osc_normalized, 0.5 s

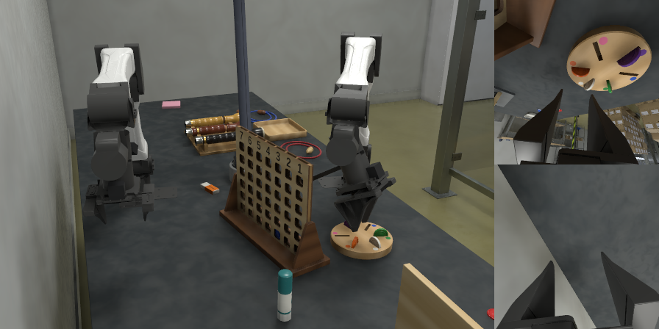R 398 -295 118, 1 -1 -100, -4 100 -1, 75. L 417 187 77, 32 34 -88, -72 70 1, 43. Camera 1309 -155 610, -91 11 -39, 12 99 -1

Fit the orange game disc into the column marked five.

[0.000, 0.000, 0.000, 0.000, 0.000, 0.000, -1.00, -0.032, -0.013, -0.212, -0.014, -0.006, 0.167, -0.15]
